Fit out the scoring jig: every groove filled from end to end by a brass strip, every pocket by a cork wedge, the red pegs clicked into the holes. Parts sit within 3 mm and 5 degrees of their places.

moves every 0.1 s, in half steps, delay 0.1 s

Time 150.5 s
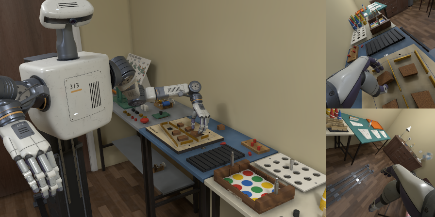C520 R427596407500600500577500436096t515488623i521606624m504606625r487607622l472604602e334586423 L534675647478597492444495583045t515484624i524423625m506423625r490459567l479461560e457626651

L500518500
L500514500
hold
hold
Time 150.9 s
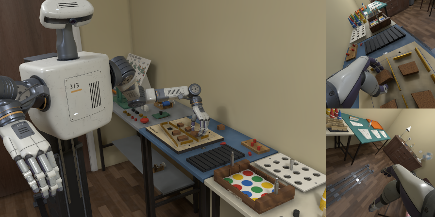C520 R427596407500600500577500436096t515488623i521606624m504606625r487607622l472604602e334586423 L534679647479597491444495582045t515484624i524423625m506423625r490459567l479461560e457627650

hold
Lt500495500i499504500m500505500
hold
Li500504500m500505500
Lt500496500i500504500m500505500
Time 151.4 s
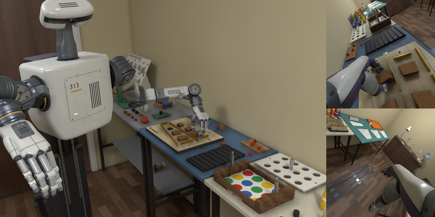C520 R427596407500600500577500436096t515488623i521606624m504606625r487607622l472604602e334586423 L534679647479597492444495582037t515480624i523427625m506427625r490459567l479461560e457627650

Lm500505500
Lt500497500i500504500m500505500
Lt500500501i500503500m501500500
Lt500501500i500504500
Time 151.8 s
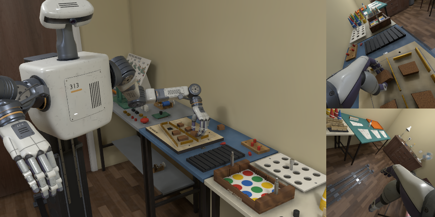C520 R427596407500600500577500436096t515488623i521606624m504606625r487607622l472604602e334586423 L534679647479597492444495582032t515478624i524430625m506431626r490459567l479461560e457627650

L500502500t500496499i499500500m500503499r500500499
Lt501489497i499503499m499507498r500500497l500500498
Lt501483496i499506498m499509497
Li499508498m499509497r500500497l500500497
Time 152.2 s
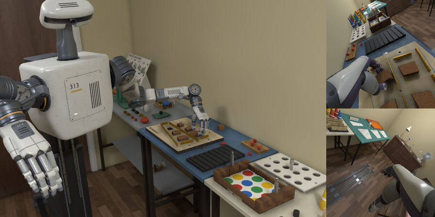C520 R427596407500600500577500436096t515488623i521606624m504606625r487607622l472604602e334586423 L534679647479597492444495582030t515476624i523431625m506431625r490459565l479461559e457627650

L500496500t501484497m500510497r500500497
L500490500l501499498
L500482500m500509497r500500497l501499498
L500474500t501484496r500500497l501499498
